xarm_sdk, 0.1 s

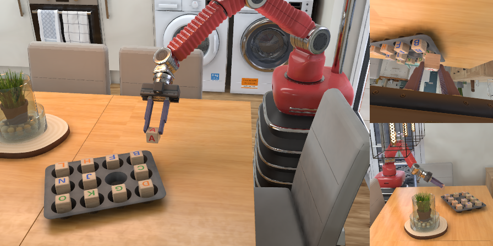R 630 -570 125, 83 -4 -56, 6 100 1, 39. Camera 1772 -320 816, -86 -11 -50, -12 99 -1
arm.set_servo_cartesian([629.9, -570.3, 124.6, 178.9, 55.9, 175.6])
arm.set_gripper_position(259)

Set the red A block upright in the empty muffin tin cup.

arm.set_servo_cartesian([682.6, -600.5, 122.3, 179.0, 56.3, 169.2])
arm.set_gripper_position(0)
